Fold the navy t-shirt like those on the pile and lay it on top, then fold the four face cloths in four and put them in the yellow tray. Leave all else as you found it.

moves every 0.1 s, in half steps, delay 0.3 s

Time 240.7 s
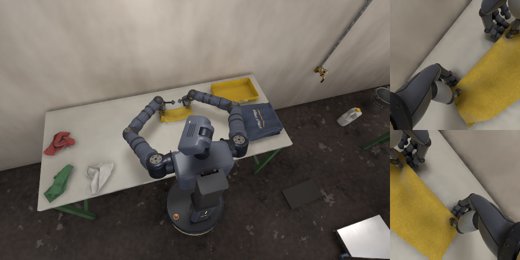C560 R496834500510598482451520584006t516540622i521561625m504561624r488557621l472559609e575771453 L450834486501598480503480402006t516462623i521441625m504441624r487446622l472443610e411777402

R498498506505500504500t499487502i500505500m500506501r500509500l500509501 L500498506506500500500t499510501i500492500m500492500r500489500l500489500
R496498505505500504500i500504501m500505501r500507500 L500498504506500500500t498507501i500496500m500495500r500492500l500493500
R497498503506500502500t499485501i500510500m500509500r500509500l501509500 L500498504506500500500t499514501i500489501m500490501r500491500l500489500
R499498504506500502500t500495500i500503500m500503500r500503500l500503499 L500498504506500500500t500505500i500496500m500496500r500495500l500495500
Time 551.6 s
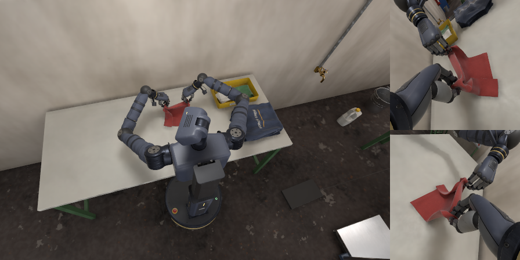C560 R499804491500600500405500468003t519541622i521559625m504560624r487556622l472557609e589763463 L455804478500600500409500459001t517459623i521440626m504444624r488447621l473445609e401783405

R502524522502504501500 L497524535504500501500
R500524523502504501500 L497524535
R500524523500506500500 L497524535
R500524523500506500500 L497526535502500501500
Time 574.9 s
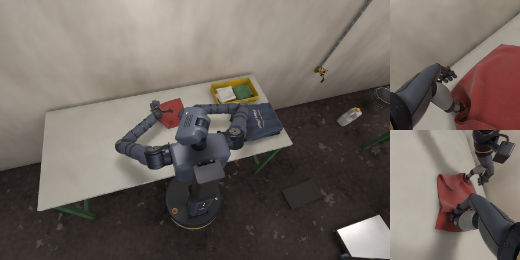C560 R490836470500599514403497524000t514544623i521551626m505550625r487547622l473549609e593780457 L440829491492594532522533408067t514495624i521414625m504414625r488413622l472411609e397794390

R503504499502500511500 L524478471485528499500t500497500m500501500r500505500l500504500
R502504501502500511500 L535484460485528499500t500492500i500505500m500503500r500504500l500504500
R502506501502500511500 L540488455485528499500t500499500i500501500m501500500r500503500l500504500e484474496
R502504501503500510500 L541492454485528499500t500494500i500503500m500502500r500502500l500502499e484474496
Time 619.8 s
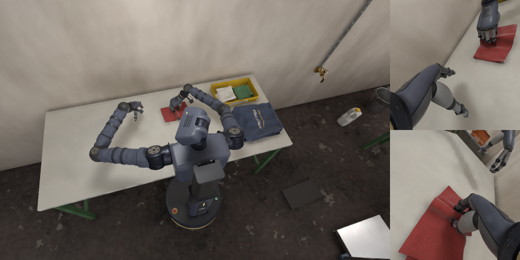C560 R475831489497600498410497456008t516540622i520563625m504563625r487560622l472561610e562786459 L410805462501600500476500403096t515512623i521399626m504394626r487393622l472395602e376763363

Ri500491497
R500498500t501511496
R500490500
R500482500
R500472500503500499500
R500464500
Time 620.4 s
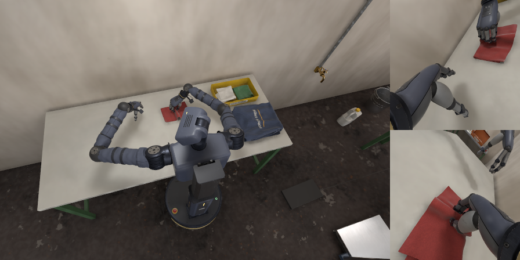C560 R475831489497600498410497456008t516540622i521563625m504563625r487559622l473560610e562786459 L410805462500600500476500403096t515512623i521399626m504394626r487393622l472395602e376763363

R501458498
R500454500
R500450500501502498500
R500450500
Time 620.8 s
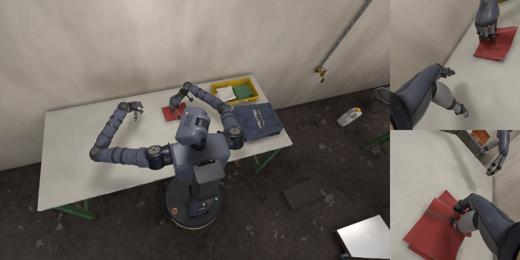C560 R475825489498600499410498456008t516540623i521563625m504563625r487559622l473560610e562784461 L410805462501600500476500403096t515512623i521399626m504394626r487393622l472395602e376763363

R503450499501502498500
R506452500501502498500
R508452501e509470510
R510452502500504500500e512472509
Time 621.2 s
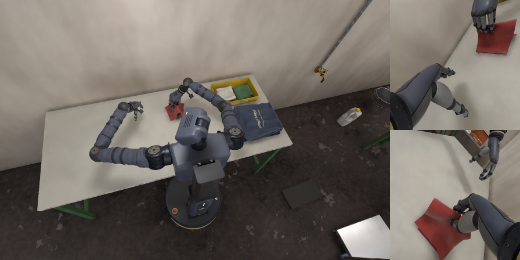C560 R475815489499600500410499457008t516540623i521563625m504563625r487559622l473560610e562779462 L410805462501600500476500403096t515512623i521399626m504394626r487393622l472395602e376763363

R512456502501508498500
R516460502501510498500
R523462502502512501500
R529462502502512501500
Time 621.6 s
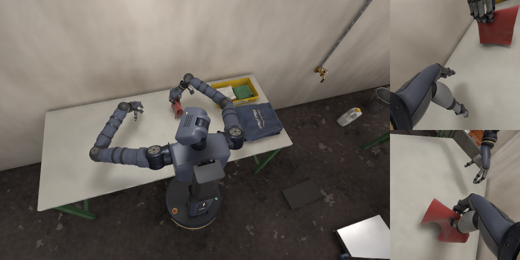C560 R477804489499600500409500459008t516540623i521563625m504563625r487558622l473560610e564774464 L410805462501600500476500403096t515512623i521399626m504394626r487393622l472395602e376763363

R533466504500512500500
R533474504500512500500
R527482502500510500500
R521486501500506500500
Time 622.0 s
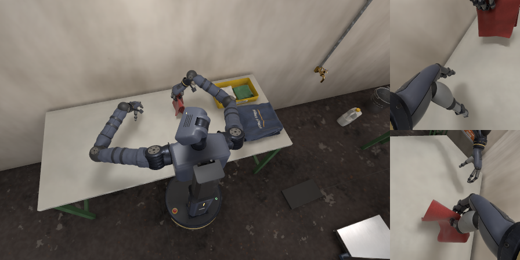C560 R481795489500600502406501467008t515540623i521563625m504563625r487558622l473560610e570771465 L410805462501600500476500403096t515512623i521399626m504394626r487393622l472395602e376763363

hold
hold
R500500500500500500500
hold
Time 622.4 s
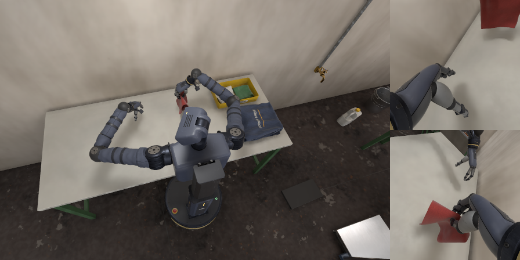C560 R488791490500600502403500474008t515540623i521563625m504563625r487558622l473560610e575769465 L410805462501600500476500403096t515512623i521399626m504394626r487393622l472395602e376763363

hold
hold
hold
hold
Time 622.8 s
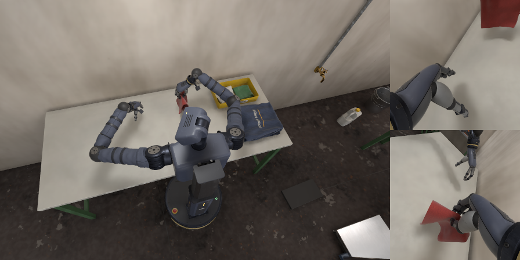C560 R488791490500600502403500474008t515540623i521563625m504563625r487558622l473560610e576769465 L410805462501600500476500403096t515512623i521399626m504394626r487393622l472395602e376763363

hold
hold
hold
hold
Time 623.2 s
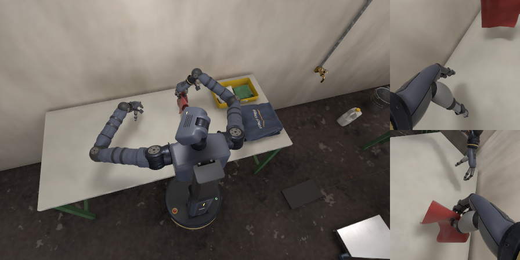C560 R488791490500600502403500474008t515540623i521563625m504563625r487558622l473560610e576769465 L410805462500600500476500403096t515512623i521399626m504394626r487393622l472395602e376763363

hold
hold
hold
hold
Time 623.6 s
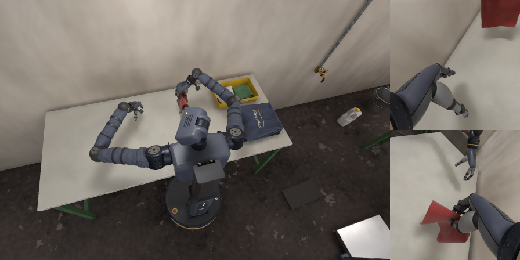C560 R488791490500600502403500474008t515540623i521563625m504563625r487558622l473560610e576769465 L410805462500600500476500403096t515512623i521399626m504394626r487393622l472395602e376763363

hold
hold
hold
hold
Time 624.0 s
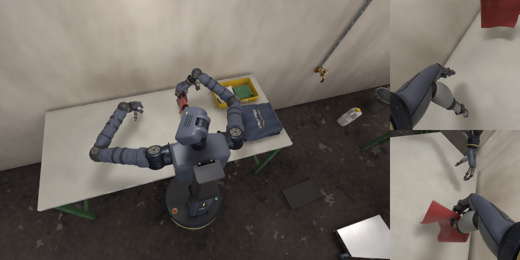C560 R488791490500600502403500474008t515540623i521563625m504563625r487558622l473560610e576769465 L410805462500600500476500403096t515512623i521399626m504394626r487393622l472395602e376763363

hold
hold
hold
hold
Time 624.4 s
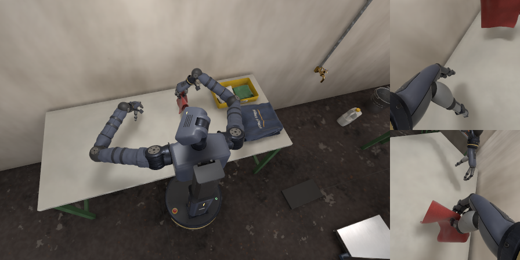C560 R488791490500600502403500474008t515540623i521563625m504563625r487558622l473560610e576769465 L410805462501600500476500403096t515512623i521399626m504394626r487393622l472395602e376763363

hold
hold
hold
hold
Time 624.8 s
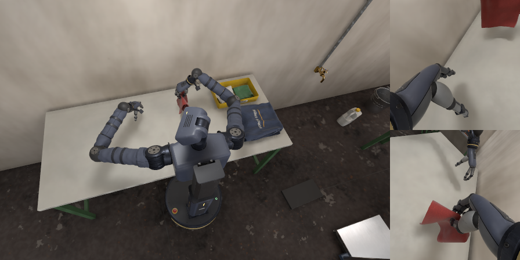C560 R488791490500600502403500474008t515540623i521563625m504563625r487558622l473560610e576769465 L410805462500600500476500403096t515512623i521399626m504394626r487393622l472395602e376763363

R513496501502506501500
R529490502502510501500
R545484506500516500500
R557482507500522500500
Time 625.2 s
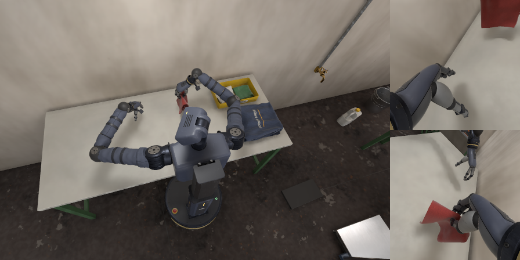C560 R488791490500600502403500474008t515540623i521563625m504563625r487558622l473560610e576769465 L410805462500600500476500403096t515512623i521399626m504394626r487393622l472395602e376763363

R567480508502526501500
R574478509502526501500e572490480
R576476509502528501500e571486478
R577478510500528500500e568486474
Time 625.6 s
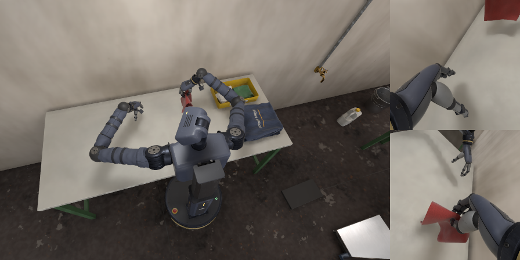C560 R497788491500600503401501486008t514540623i521562625m504563625r487558622l473560610e585769463 L410805462501600500476500403096t515512623i521399626m504394626r487393622l472395602e376763363

R577482510500528500500
R575484511502528501500
R575488511503528499500
R577488510501528498500
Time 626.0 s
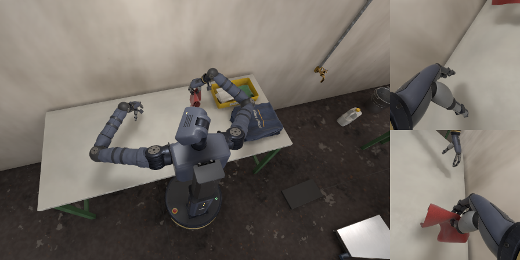C560 R513783494500600504400500507008t513540623i521562625m504563625r487558622l473560610e600767458 L410804462501600500476500403096t515512623i521399626m504394626r487393622l472395602e376763363

R577490510500528500500
R577494510502528501500
R577496510501526498500
R577496510501524498500
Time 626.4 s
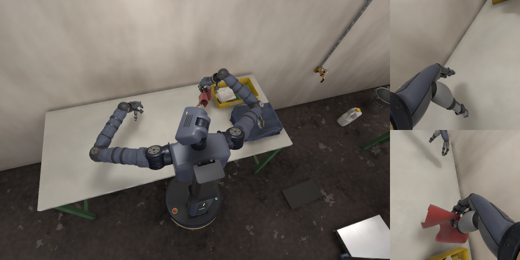C560 R530780496501600505404500528008t513540623i521561625m504563625r487558622l473560610e614764451 L410805462501600500476500403096t515512623i521399626m504394626r487393622l472395602e376763363

R577498510501524498500
R577498510501524498500
R577496510503524497500
R577498510503524497500m501495499
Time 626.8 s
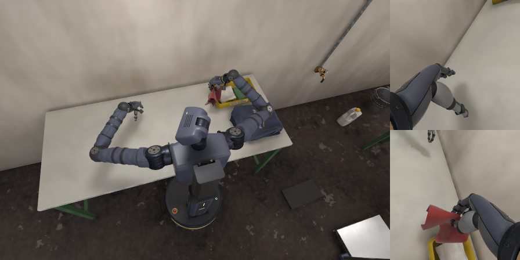C560 R547779499503600506411500547008t512539623i521561624m504563625r487558621l473560610e625762441 L410805462501600500476500403096t515512623i521399626m504394626r487393622l472395602e376763363

R578498508501524498500
R578498508501524498500l500499500
R577498510501524498500i499493498m500495498r500499500
R579498513501524498500
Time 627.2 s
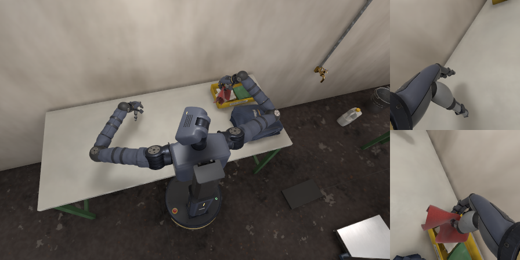C560 R565779501505600507422500562007t512539623i521561624m504563625r487558621l473560610e634759431 L410805462501600500476500403096t515512623i521399626m504394626r487393622l472395602e376763363

R579498513503524499500
R577498512503524499500
R577500512501524498500t505513495r501499500
R576500514501524498500
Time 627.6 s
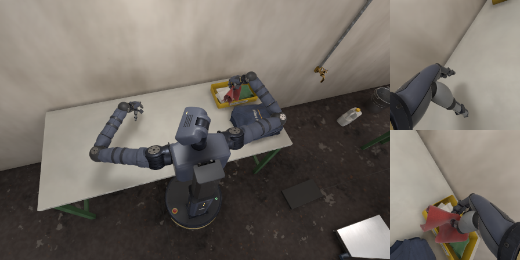C560 R582778503507600506434501575007t512539623i521560624m504562625r487558622l473559610e639755422 L410805462501600500476500403096t515512623i521399626m504394626r487393622l472395602e376763363

R578502515501522498500
R578504515501520498500r500499500
R575508516501518498500
R575510516501518496500
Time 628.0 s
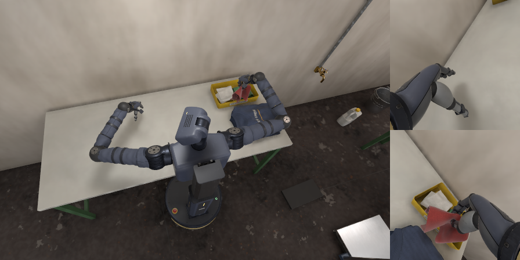C560 R599778506509599505449500586007t511539623i521560624m504562625r488558622l473559609e643751415 L410805462501600500476500403096t515512623i521399626m504394626r487393622l472395602e376763363

R569512515501516498500
R562510513501514498500
R548508510501512498500
R533504508503510499500
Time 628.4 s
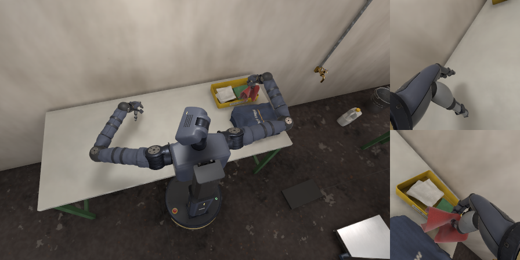C560 R616780510511599504462500592007t511539623i521560624m504562625r488558622l473559609e644749412 L410805462500600500476500403096t515512623i521399626m504394626r487393622l472395602e376763363

R518502505
hold
hold
hold
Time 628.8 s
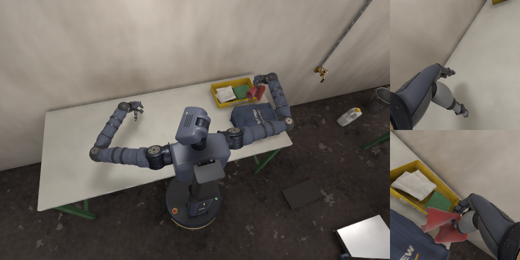C560 R627782512512599504470500595007t511539623i521560624m504562625r488558622l473559609e644749411 L410805462500600500476500403096t515512623i521399626m504394626r487393622l472395602e376763363

hold
hold
hold
hold
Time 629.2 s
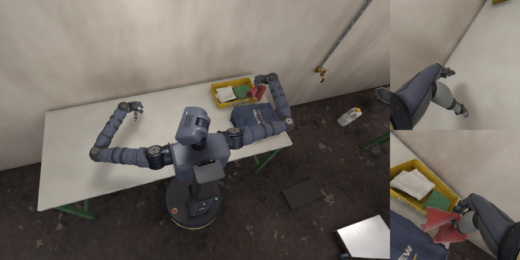C560 R628782512512599504471499596007t511539623i521560624m504562625r488558622l473559609e644749411 L410805462500600500476500403096t515512623i521399626m504394626r487393622l472395602e376763363

hold
hold
hold
hold
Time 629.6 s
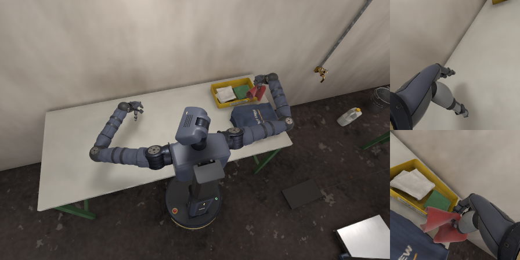C560 R628782512512599504471499596007t511539623i521560624m504562625r488558622l473559609e644749411 L410805462500600500476500403096t515512623i521399626m504394626r487393622l472395602e376763363

hold
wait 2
R501508498
R503516497
R505524498
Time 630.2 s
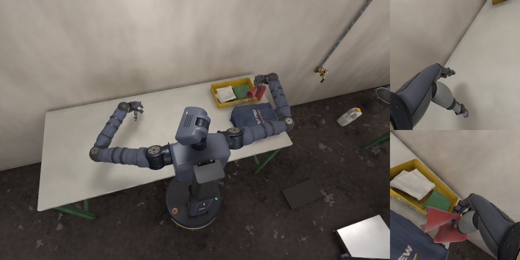C560 R628782512512599504471499596007t511539623i521560624m504562625r488558622l473559609e644749411 L410805462500600500476500403096t515512623i521399626m504394626r487393622l472395602e376763363

R505530498497502501500
R505534498
R504534500
R503532499
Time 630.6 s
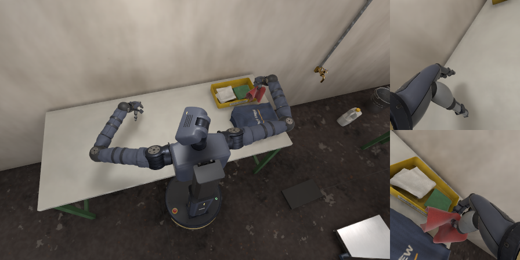C560 R629786512512599504471500596007t511539623i521560624m504562625r488558622l473559609e644748410 L410805462500600500476500403096t515512623i521399626m504394626r487393622l472395602e376763363

R503530499500502500500
R500528504
R498524512498500499500
R493522523494500498500
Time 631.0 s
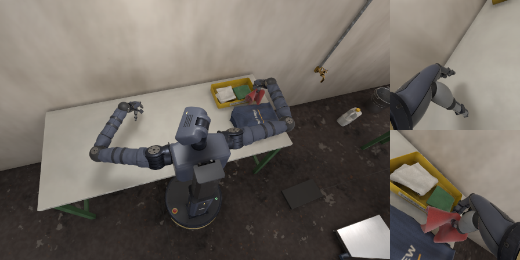C560 R629793512512599503471500596007t511539623i521560624m504562625r488558622l473559609e645748409 L410805462500600500476500403096t515512623i521399626m504394626r487393622l472395602e376763363

R490520532
R489518534496502499500
R491518531496502499500
R489516530496502499500e484516537
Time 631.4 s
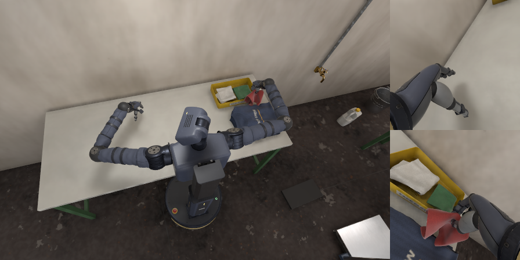C560 R629799515512599501472503596007t511539623i521560624m504562625r488558622l473559609e644751413 L410804462500600500476500403096t515512623i521399626m504394626r487393622l472395602e376763363

R489516530496502499500e481516533
R491514531
R491520529496502499500
R491518531
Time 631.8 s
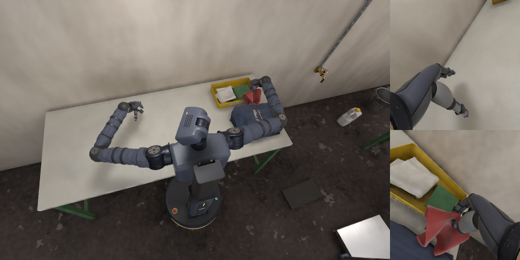C560 R626803522513599497473506596006t511539623i521560624m504562625r488557622l473559609e640756421 L410805462500600500476500403096t515512623i521399626m504394626r487393622l472395602e376763363

R489518530498502499500
R491518529499502497500
R491518529499502497500
R492514527498502499500
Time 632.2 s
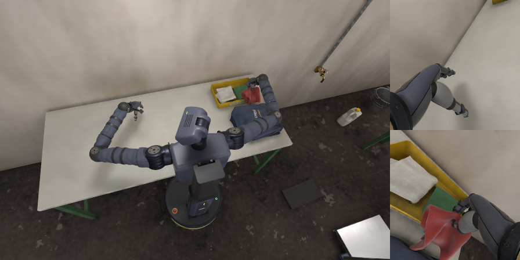C560 R624807529513599495474508596006t511539623i521560624m504562625r488557622l473559609e635761429 L410805462500600500476500403096t515512623i521399626m504394626r487393622l472395602e376763363

R493512525
R495512519
R495508513
R498502506498500499500
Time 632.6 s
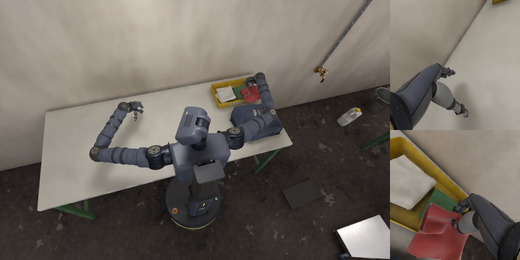C560 R622810535514599493475510596006t511539623i521560624m504562625r488557622l473559609e629764436 L410805462500600500476500403096t515512623i521399626m504394626r487393622l472395602e376763363

R499500502
hold
hold
hold
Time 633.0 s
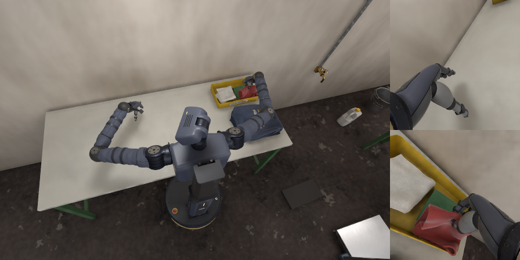C560 R622812537514599492475511596006t511539623i521560624m504562625r488557622l473559609e626765439 L410805462500600500476500403096t515512623i521399626m504394626r487393622l472395602e376763363

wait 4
R499502502
R497504507503500499500
R495508513
R495512518503502499500
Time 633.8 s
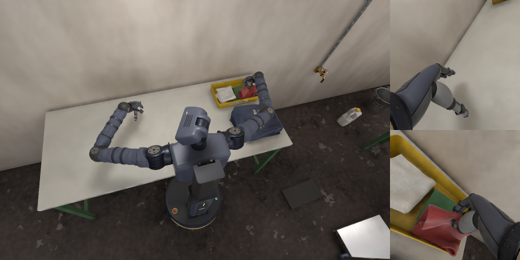C560 R622812537514599492475511596006t511539623i521560624m504562625r488557622l473559609e626765439 L410805462500600500476500403096t515512623i521399626m504394626r487393622l472395602e376763363

R495514519504502500500
R494514521504500500500
R495516519504500500500
R492518521504500500500
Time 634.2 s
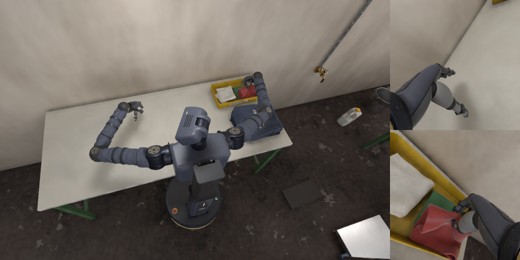C560 R621814541515599494476509597006t511539623i521560624m504562625r488557622l473559609e624766441 L410805462500600500476500403096t515512623i521399626m504394626r487393622l472395602e376763363

R493520519504500500500
R495518519504500500500
R495518519504500500500
R493520519504500500500
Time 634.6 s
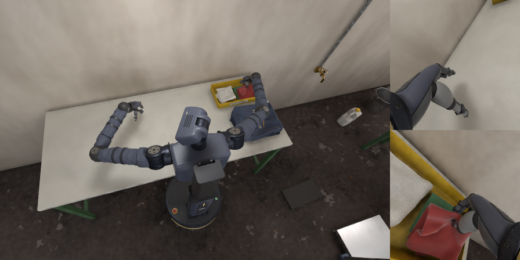C560 R619818545515599497476506597006t511540623i521560624m504562625r488557622l473559609e621768444 L410805462500600500476500403096t515512623i521399626m504394626r487393622l472395602e376763363

R494522517
R494520517503500499500
R492518514
R491518512t505512496
